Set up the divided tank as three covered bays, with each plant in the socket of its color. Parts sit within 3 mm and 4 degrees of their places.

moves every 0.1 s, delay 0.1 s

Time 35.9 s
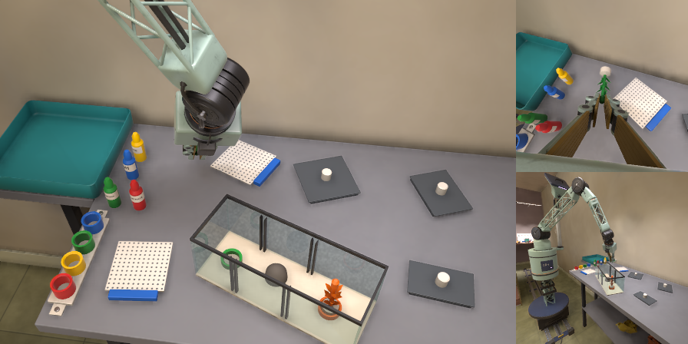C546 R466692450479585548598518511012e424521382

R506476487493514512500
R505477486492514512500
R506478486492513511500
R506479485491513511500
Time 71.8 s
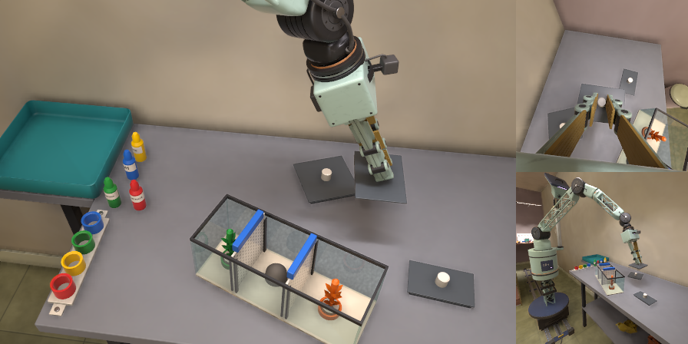C546 R555666412544590495487501401022e429525379

R455483471499510503500
R454484471499510504500
R454486470499510503500
R455487468499510503500
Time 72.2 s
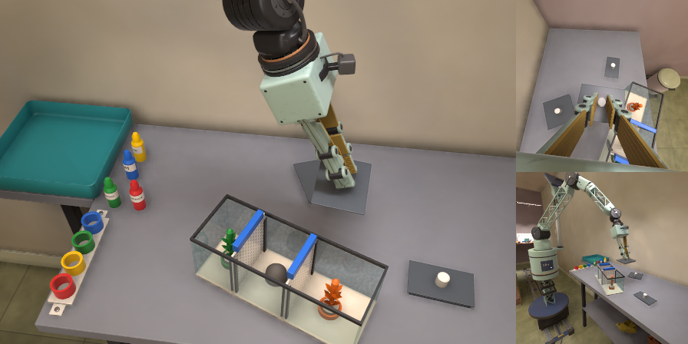C546 R535658400542590490474502403022e416509374

R455490467499511503500
R455496466499511503500
R459506468499511503500
R467520472498510503500
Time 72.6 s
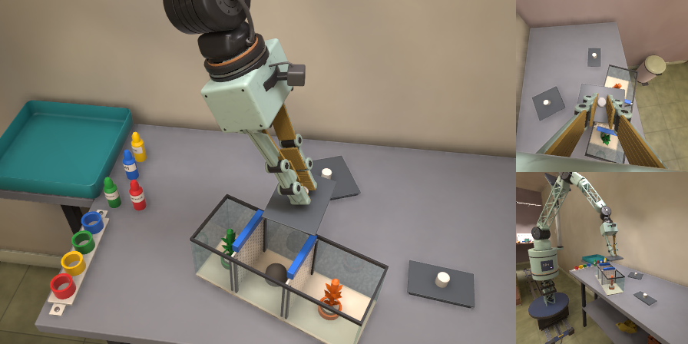C546 R515655387540590486460503408022e404496368

R477530479498508504500
R488529489498506503500
R496521496499504502500
R500511500
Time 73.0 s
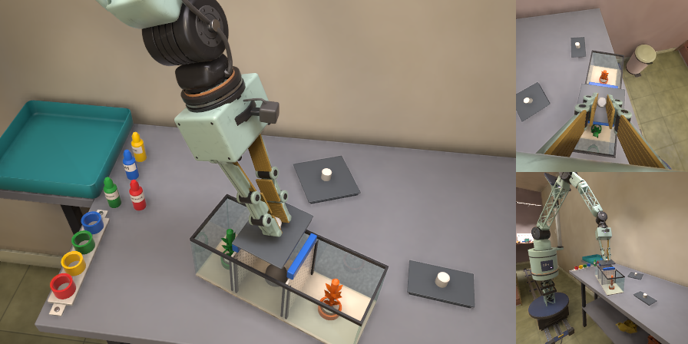C546 R506666379535591481451500413022e405497367

hold
hold
R500504499
R501508499501500499500
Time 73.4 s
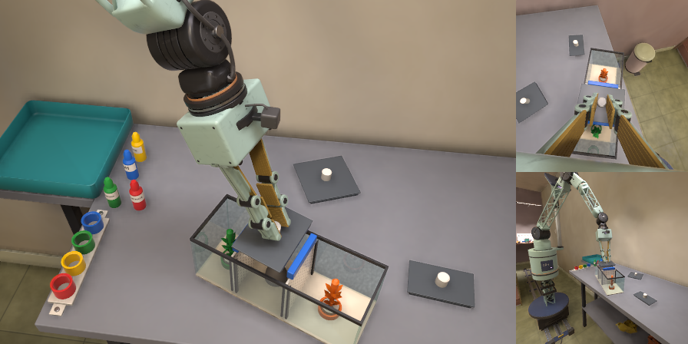C546 R506667380535592480450500413022e407499368

R502508498
R502504498500500500500
R501505499497500499500
R500509502494500497500
